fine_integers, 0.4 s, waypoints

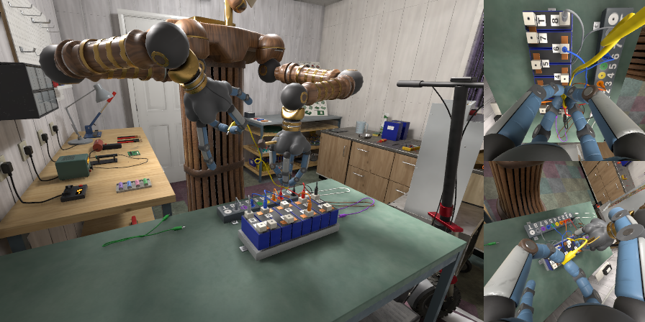R 505 -362 387, -17 68 -72, 97 22 -2, 6, tips 0 -13 162, 116 0 177, 0 13 161, -115 0 177. L 563 -161 197, 0 0 -100, -86 -51 0, 7, tips 0 12 180, 14 1 180, 0 -14 180, -12 -1 181. Base. Camera 1030 -773 529, -71 62 -33, 65 76 1
50454,-36205,38741,-15419,-19156,-6044,619,0,-1276,16176,11563,-5,17670,18,1303,16143,-11506,-27,17718,56337,-16079,19739,27292,-15504,-49,654,0,1219,17952,1438,63,17966,18,-1395,17986,-1215,-144,18053,0,0,0

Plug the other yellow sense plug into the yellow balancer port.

50624,-35849,38865,-15338,-19089,-6168,0,0,-443,15477,11567,-6,17665,20,-1,15126,-11501,-27,17718,56363,-16136,19726,27295,-15493,-68,0,0,-369,16987,-778,40,16655,21,908,16581,1101,47,16545,10,4,3
